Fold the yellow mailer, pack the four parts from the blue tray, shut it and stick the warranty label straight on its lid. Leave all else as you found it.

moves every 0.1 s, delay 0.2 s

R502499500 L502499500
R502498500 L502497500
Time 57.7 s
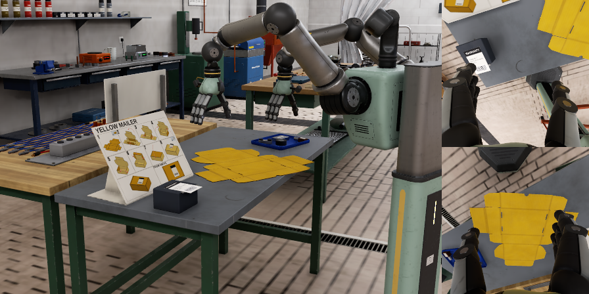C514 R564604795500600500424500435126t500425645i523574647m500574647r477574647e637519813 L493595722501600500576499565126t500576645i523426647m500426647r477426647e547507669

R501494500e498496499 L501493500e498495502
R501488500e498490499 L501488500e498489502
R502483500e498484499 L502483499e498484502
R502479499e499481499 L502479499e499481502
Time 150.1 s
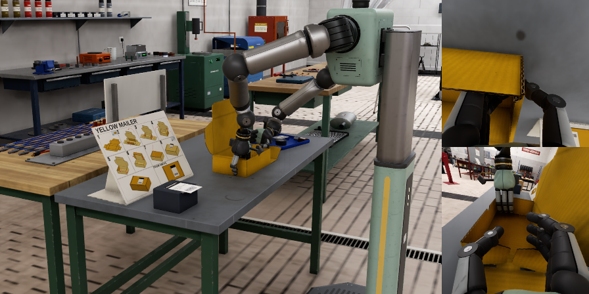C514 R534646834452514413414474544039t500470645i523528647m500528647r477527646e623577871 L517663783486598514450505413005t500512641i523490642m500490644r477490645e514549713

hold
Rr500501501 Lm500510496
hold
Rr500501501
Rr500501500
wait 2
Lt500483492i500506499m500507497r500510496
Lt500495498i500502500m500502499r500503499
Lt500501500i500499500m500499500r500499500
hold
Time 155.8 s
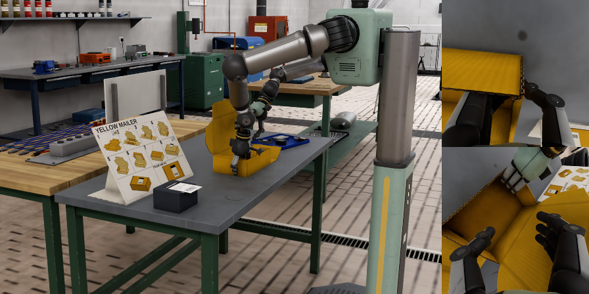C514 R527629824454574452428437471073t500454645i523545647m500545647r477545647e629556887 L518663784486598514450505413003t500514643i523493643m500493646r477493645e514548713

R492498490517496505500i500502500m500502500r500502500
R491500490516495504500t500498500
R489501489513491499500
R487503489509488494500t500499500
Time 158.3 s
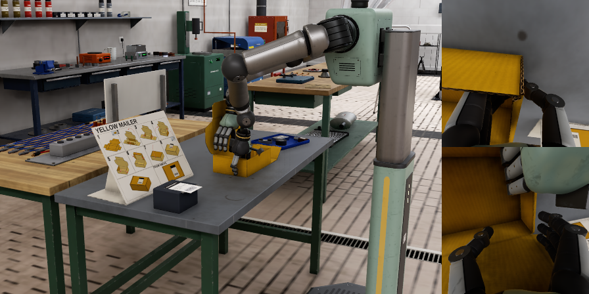C514 R504642803484596477454472416078t500451645i523547647m500547647r477547647e580549848 L518663784486598514450505413003t500514643i523493643m500493646r477493645e514548713

R505516504
R504512504
R504512504r500501500
R504516504
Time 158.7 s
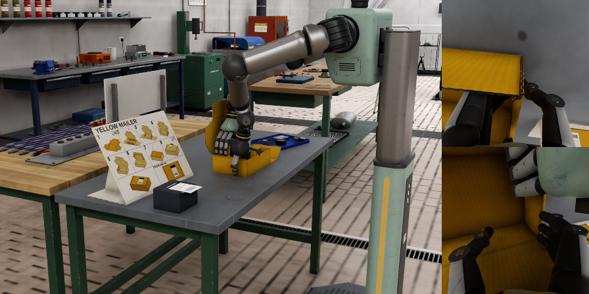C514 R505648804483596476454471416081t500451645i523550646m500550647r477547647e581552849 L518663784486598514450505413003t500514643i523493643m500493646r477493645e514548713

R504520505i500495501m500496500
R505522505i500493501m500494501
R504521504i500491502m500491501r500496501
R504520503i500488502m500488501r500494501
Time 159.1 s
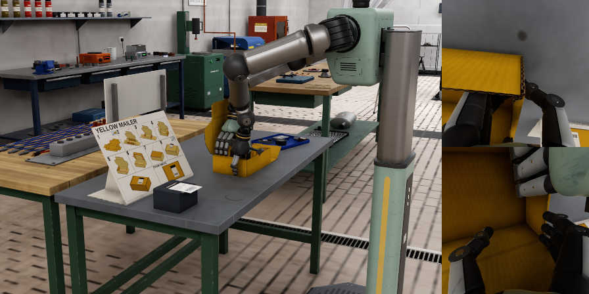C514 R506649805481594473455467417085t500451645i523555645m500554646r477551646e582553850 L518663784486598514450505413003t500514643i523493643m500493646r477493645e514549713

Ri500485503m500486502r500493501
Ri500483503m500485502r500492501
Ri500482503m500483502r500491501 Lt500479489i500508496m500512494r500513493
Ri500480502m500482501r500490501 Lt500492497i500503499m500505498r500505498
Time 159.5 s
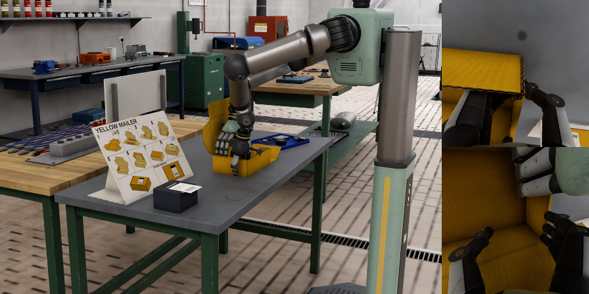C514 R506650806480593470456464418087t500451645i523556645m500556645r477552646e584554851 L518663784486598514450505413003t500514643i523493643m500493646r477493645e514549713

Ri500479502m500481501r500490501 Lt500501500i500500501m500499500r500499500
Ri500479502m500480501r500490501 Li500499500
Ri500478502m500480501r500490501 Lt500501500
Ri500478502m500479501r500493501 Li500498500m500500499r500500499
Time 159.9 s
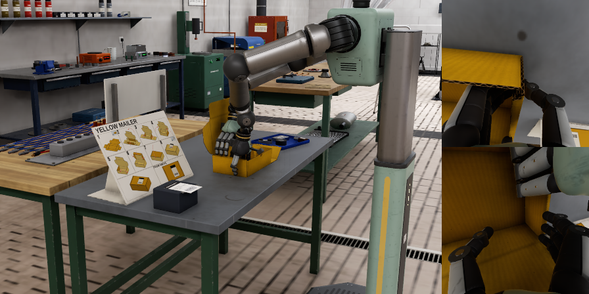C514 R505650805480593470456464418084t500451645i523553645m500553646r477548647e584554851 L518663784486598514450505413007t500515643i523492643m500491647r477491646e514549713

Ri500476502m500478501r500502500 Lt500502500i500497501m500498500r500498500
Ri500476502m500478501r500505500 Lt500504500i500495501m500496500r500497500
Ri500475501m500477500r500505499 Li500495501m500497500
Ri500475501m500477500 Lt500502500i500495501
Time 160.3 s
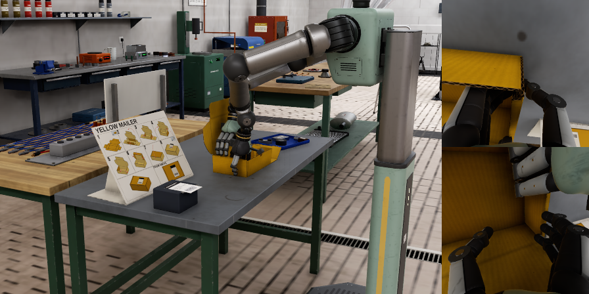C514 R505649805481593469456464418083t500451645i523552646m500551646r477544647e583554851 L518663784486598514450505413011t500517643i523490643m500489646r477489646e514549713

Ri500475501m500477500 Lt500499500
Ri500474501m500477500r500501500 Lt500498500i500496502
Rm500477499 Lt500497500
Rm500477499 Li500496502
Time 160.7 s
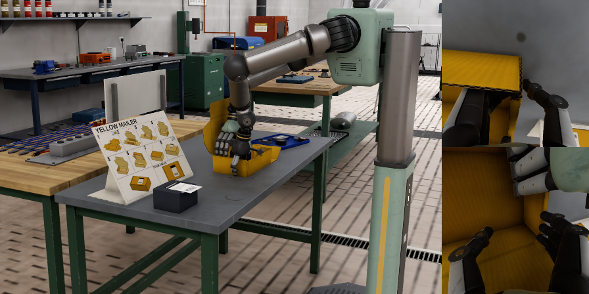C514 R505649805481593469456464418081t500451645i523550646m500549647r477547646e583554850 L518663783486598514450505413013t500518643i523488643m500487646r477487646e514549713

Ri500475500
Ri500474500
hold
Rm500477499 Li500496502
hold
Rr500501500
R506520506i500474500
R506519506i500474499
R505514504i500473499
R503508502m500477498
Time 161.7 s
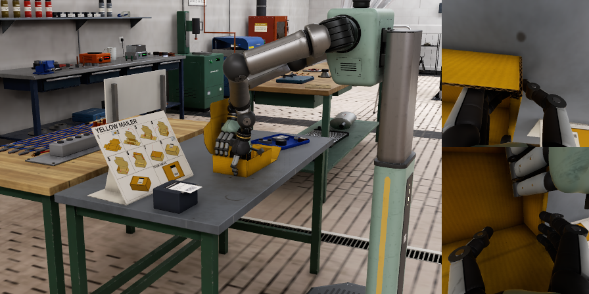C514 R505649805481593469455464418080t500451645i523549647m500548647r477547647e583554850 L518662783486598514450505413011t500516643i523488643m500487646r477487646e514549713

R503503501
R503497502m500493500 Lt500499500i500497502m500501500r500501500
R504487505i500478498m500514501 L500500501t500504501i500492503m500495500r500495500
R505474506i500508500m500518501 L500500502499500500500t500502501i500492504m500496500
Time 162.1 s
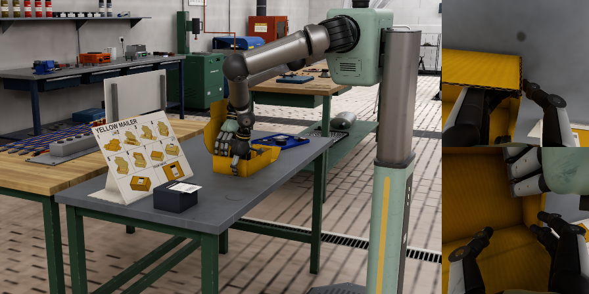C514 R505648804482594472454467417061t500451645i523545647m500530646r477548647e582553849 L518663784486598514450505413011t500516643i523487643m500487646r477487646e514549713

R512468518i500520501m500515500e506480524 L501500503498500500500t500506501i500487504m500492500r500492500
R519469529t500502500i500502501m500497500r500499500 L502499503498499499500t500502501i500488504m500496500r500497500
R525475537502499499500t500506500i500491500m500489500r500495500 L502499503498499499500t500506501i500484504m500494500r500495500
R528482539504500498500t500509500m500488500r500492500 L502500503498500500500t500503501m500498500r500498501
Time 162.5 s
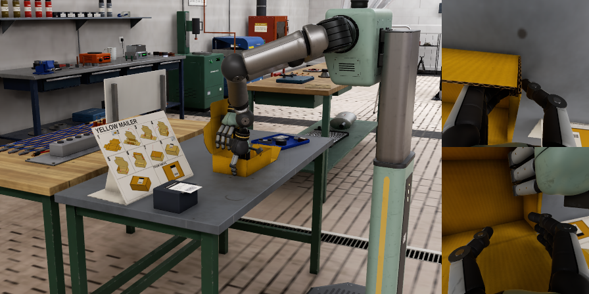C514 R508638810483596477454472416076t500451645i523538647m500545647r477548647e585546860 L517662784487598512450504413020t500519644i523483645m500482646r477482646e514548715

R530488539505500497500t500511500i500494500m500490500r500489500 L501500503498500499500t500506501i500486502m500495500r500495501
R531491540505500497500t500512500i500495500m500490500r500488500 L501500503498500499500t500503500i500491501m500498500r500498500
R531494539505500497500t500512500i500496500m500490500r500488500 L501500502498500499500t500505500i500490501m500496500r500495500
R531497538504500497500t500512500m500495500r500488500 L501500502498499499500t500502500i500495500m500499500r500498500
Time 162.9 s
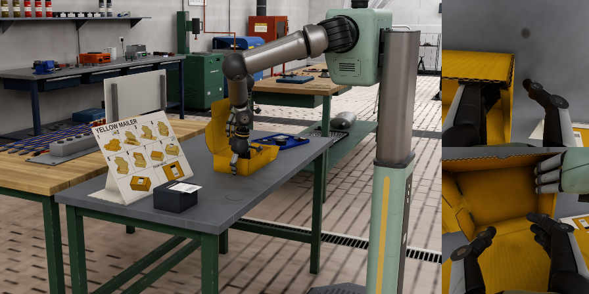C514 R519631825486597482453477415057t500458645i523527647m500533647r477541647e593542870 L517662786489599510450503413027t500523645i523473648m500478646r477478647e514548717

R528503539503500497500t500512500m500496500r500489500 L501499503498499499500t500505500i500494500m500496500r500495500
R524511539t500508498i500495499m500495499r500497499e522498516 L501499503498500500500t500503500i500498499m500498500r500498500
R521520539500500500500t500501500i500499500m500499500r500499500 L500498502498500500500t500505500i500501499m500495500r500495500
R518526537499500501500t500502500m500499500r500498500 L500498502498500499500t500503500i500506499m500497500r500498500
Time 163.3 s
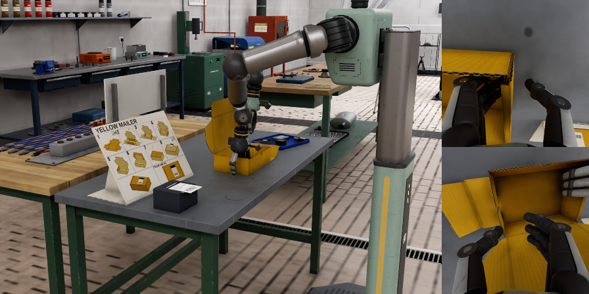C514 R533631844490599488452484414034t500472645i523523647m500524647r477525647e606540882 L518662787491599506451501413036t500527645i523464648m500474646r477474647e514548721

R512532526t500508498i500497499m500496499r500495499 L501499502498500499500t500505500i500502499m500495500r500495500
R506534513499500500500t500501500i500501500m500500501r500499500 L500499502498500499500t500502500i500503500m500498500r500498500
R501532500t500501500i500501500m500499500r500499500 L500498502t500505500i500498500m500495500r500495500
R497527492t500498501m500502500 L500498501499500499500t500502500i500500499m500499500r500499500
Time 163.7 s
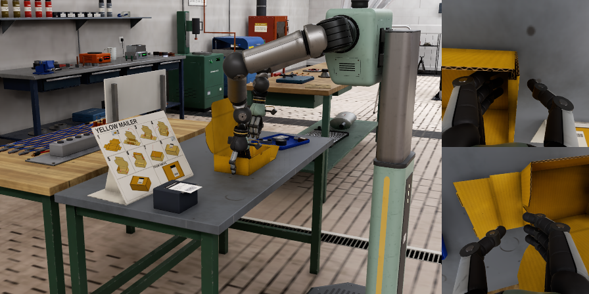C514 R539641858489598487452483414029t500475645i523521647m500522646r477524646e613543885 L518661788491600504451499413043t500531645i523468647m500470647r477471647e515548723

R493516485m500501500 L500499501498499498500t500505500i500497500m500496500r500496500
R491504480i500501500 L500498502t500501500i500499500m500499500r500499500
R489499478 L501498502498500499500t500504500i500496500m500496500r500495500
R490498480 L501499501498500499500t500507500i500493500m500493500r500493500
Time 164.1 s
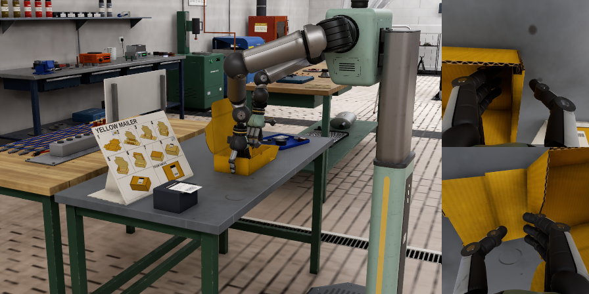C514 R537653856489598486453482414028t500476645i523522646m500522646r477523646e610549881 L517661789493600501451498413049t500534645i523467646m500467647r477467647e515548726

R499493496r500500501 L501499501t500510500i500490500m500490500r500490500
R511487516500500501500e511489512 Lt500512500i500489500m500488500r500489500
R519485527496500503500
R522486527491500504500 Lm500495500
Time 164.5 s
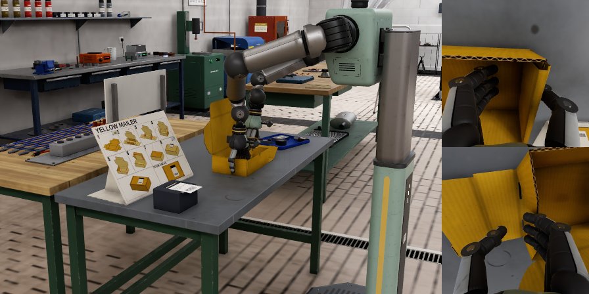C514 R534652849489598486452483414029t500476645i523522647m500522647r477523646e606550879 L517660790495600499452497413062t500540645i523460647m500461647r477461647e516548728

R525488527487500506500
R525488524485500507500
R526489525483500507500
R525490523483499508500
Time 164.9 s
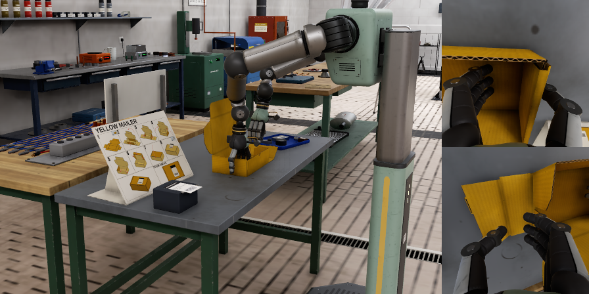C514 R543646861483595475454470416029t500476645i523522647m500522647r477522647e622546888 L517660790495600499452497413078t500548645i523453647m500453647r477453647e516548728

R524497522484500508500
R520505519484500507500
R516518518485500507500
R511527515487500507500
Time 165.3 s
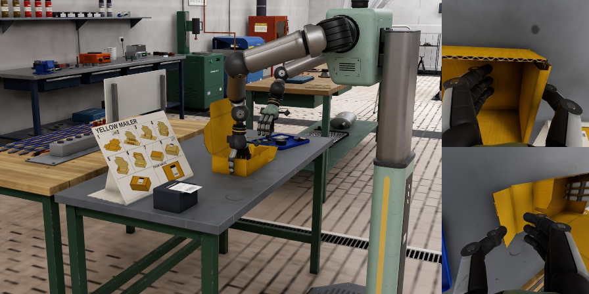C514 R553642871473584453459446427029t500476645i523522647m500522647r477522647e638545893 L517660790495600499452496413079t500549645i523453647m500453647r477453647e516548728

R506520507492500505500
R502506501
R501500498
hold
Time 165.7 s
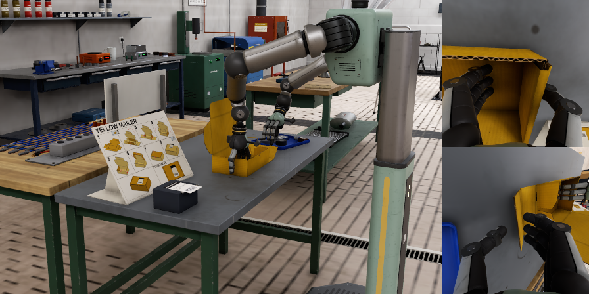C514 R558651878465570438466429439029t500476645i523522647m500522647r477522647e638552891 L517661790495600499452496413079t500549645i523453647m500453647r477453647e516548728

hold
hold
R499499498
L500499498
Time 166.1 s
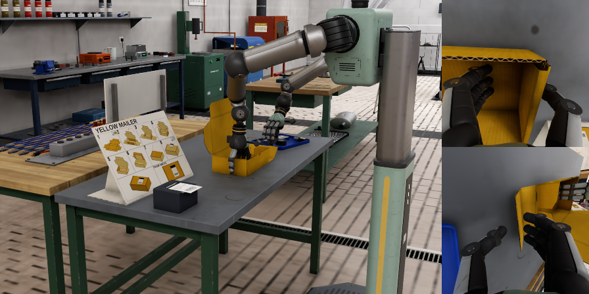C514 R558651877465571438466429438029t500476645i523522647m500522647r477522647e638552891 L517660790495600499452496413079t500549645i523453647m500453647r477453647e516548728

hold
L500499498
hold
hold
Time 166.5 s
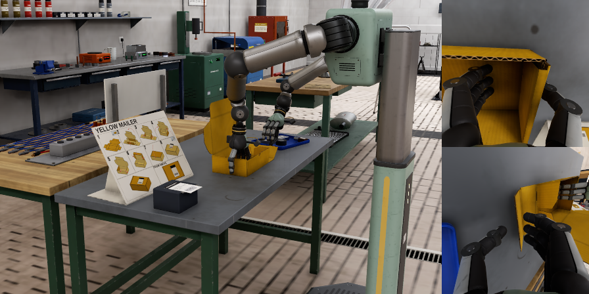C514 R558651877466571438465429438029t500476645i523522647m500522647r477522647e638552891 L517660790495600499452496413079t500549645i523453647m500453647r477453647e516548728

R494503493500499500500 L499504499500499500500
R488508488 L499508499500498500500
R485510485501498499500 L498509499500498500500
R486509486 L498508499500498500500
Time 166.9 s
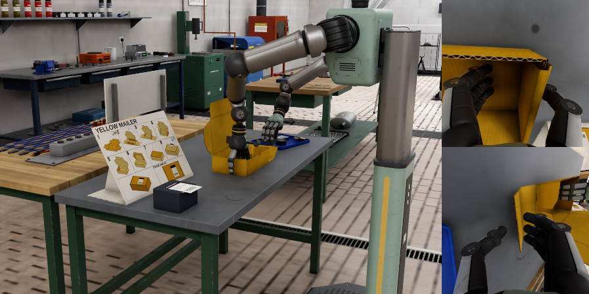C514 R556652876466570438466429438029t500476645i523522647m500522647r477522647e636553890 L517662790495600499453496412079t500549645i523453647m500453647r477453647e516548728

R486509487502499500500
R487509488501499500500 L498507498i500498501
R492505493
hold
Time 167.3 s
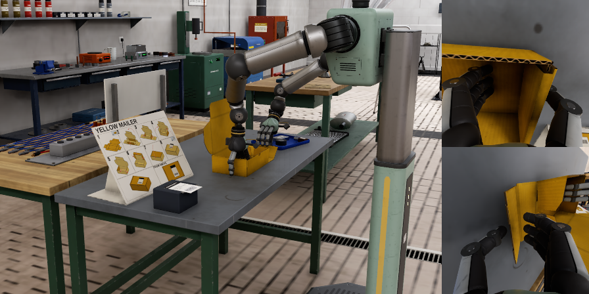C514 R550657870468572438467430436029t500476645i523522647m500522647r477522647e629556887 L517663790497600500454498411078t500549645i523454646m500453646r477453647e516550728

Li500497502m500499501r500499500
R500499499t500502500i500498500m500498500r500497499
Rt500505500i500495500m500495500r500494499 Lm500498501
Rm500495500 Li500496502
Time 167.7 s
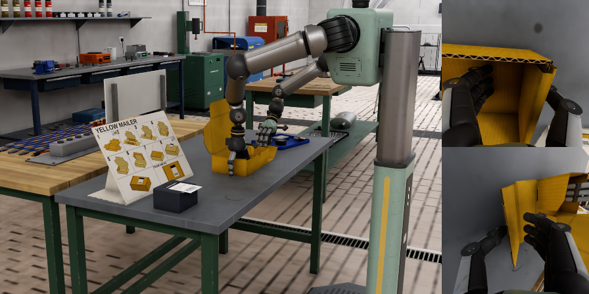C514 R548658869468572438467430436029t500476645i523522647m500522647r477522647e626558885 L517663790497600500453499411078t500549645i523454646m500453646r477453647e516550728

Rt500505500i500495500m500495500r500495500
Rt500505500i500495500m500495500r500496500
Rt500505500i500495500m500495500r500496500 Li500495501
Rt500505500i500495500m500495500r500495500 Lm500498500
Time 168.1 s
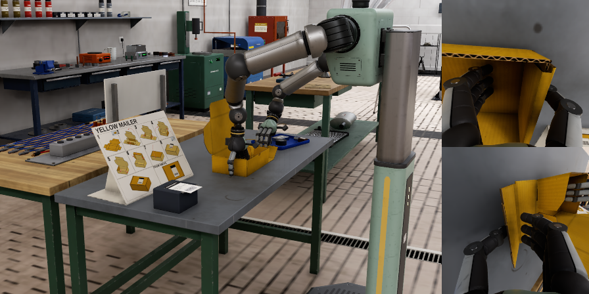C514 R548658869468572438467430436018t500481645i523517647m500517647r477516646e626558885 L517663790498600500453499412079t500549645i523454646m500453647r477452647e516550728

Rt500505500i500495500m500495500r500496500
Rt500505500i500495500m500495500r500496500
Rt500505500i500495500m500494500r500495500 Li500495501m500498500
Rt500499500i500495500m500494500
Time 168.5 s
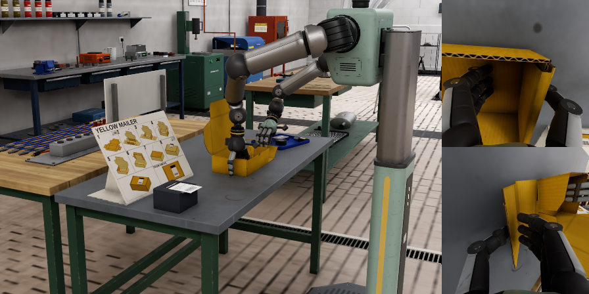C514 R548658869468572438467430436007t500486645i523511647m500511647r477511646e626558885 L517663790498600500453499412079t500549645i523453646m500453647r477452647e516550728

Ri500495500r500495500
R499498498502500499500t500503499i500499500m500498499r500499500 Li500494501
R498491495508500496500t500512495i500496498m500496498r500497498
R496483493514500493500t500518492i500494496m500492496r500494496e502480511
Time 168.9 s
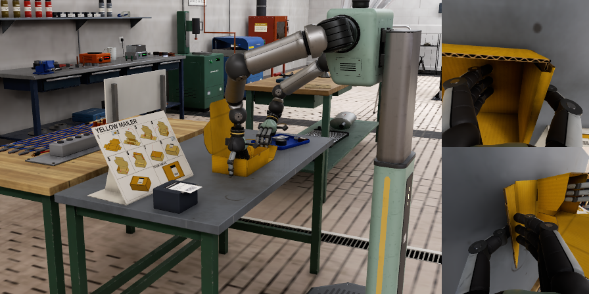C514 R548658869468572438467431436002t500486645i523506647m500506647r477507647e626558885 L517663790498600500453499412079t500549645i523453646m500452647r477452647e516550728

R495479490517499491500t500519491i500492496m500490495r500492496
R495479489517500491500t500517492i500491496r500491496
R494481488517500491500m500489495
R493481487518500491500
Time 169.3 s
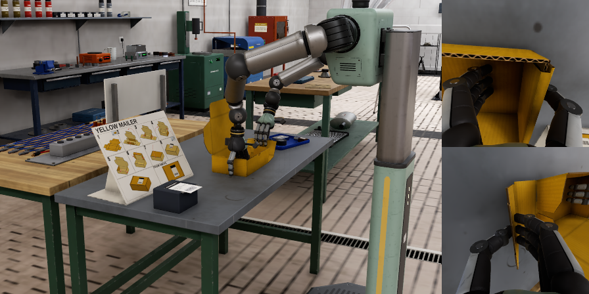C514 R547650866478588457460452422000t500490644i523506646m500506647r477506646e627549889 L517663790498600500454499411080t500549645i523452646m500452646r477452647e516550728

R493482486517500491500 Li500495502
R492484485517499491500
R491485484517499491500 Lm500500501
R491486483517500491500 Lm500501500
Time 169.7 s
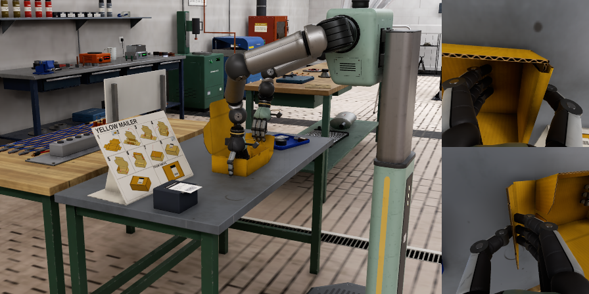C514 R544644861489597478455475414000t500490644i523506646m500506647r477506646e620544888 L516663790497600500454499411080t500549645i523452646m500451647r477452647e516550728

R491487481517500491500e451486472
R490489479517500491500e446483464 Lm500502500
R489490478518500491500e444480455
R491492481516500492500t500512494i500493497m500492496r500494497e452481454 Li500496501
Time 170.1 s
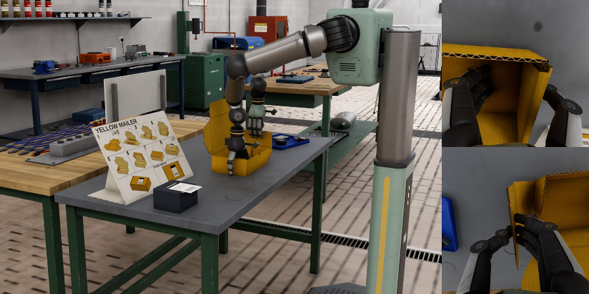C514 R540638853504600507455508411000t500490644i523506646m500506647r477506646e597537876 L516663790498600500454499411080t500549645i523452647m500452647r477452647e516550728

R496496492506500497500t500504498i500498499m500497499r500498499e477484478
R503501505495500502500t500499500i500501500m500501500r500501500e509492511
R508503513489500505500e522498526 Lm500501500
R509504515488500506500t500499500i500501500m500501500r500501500e528502529 Li500498501
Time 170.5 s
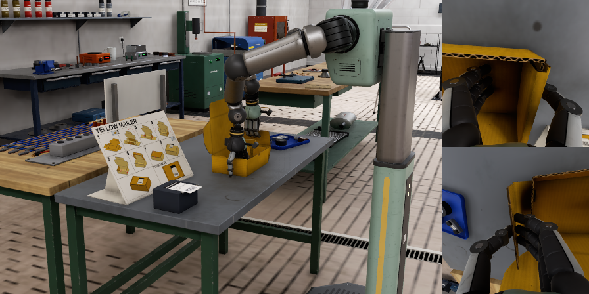C514 R538637849509598517455519413000t500489644i523506646m500507647r477507646e588531868 L516663790498600501454500411080t500549645i523450646m500451647r477452647e516550728

R508504513489500506500i500501500m500501500r500501500 Li500498502
R507503512489500506500t500497500i500503500m500503500r500503500
R509498515487500506500t500493500i500508500m500508500r500507500
R512494520485500507500t500488500i500512500m500512500r500510501 Li500497501
